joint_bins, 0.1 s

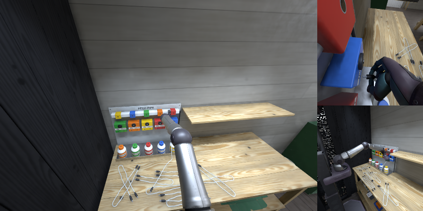R joints 3 71 9 37 -37 61 132, 811 -74 229, 49 17 -85, -26 -91 -33, 1, tips 12 35 106, 19 56 108, 7 45 62, -10 44 55, -22 42 50. Torso joints 836. Base. Camera 35 142 929, 87 -11 -47, -13 -99 0

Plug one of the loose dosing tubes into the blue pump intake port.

128 130 128 124 128 130 127 0 128 129 127 128 127 126 128 128 128 128 128 128 128 128 129 128 128 128 128
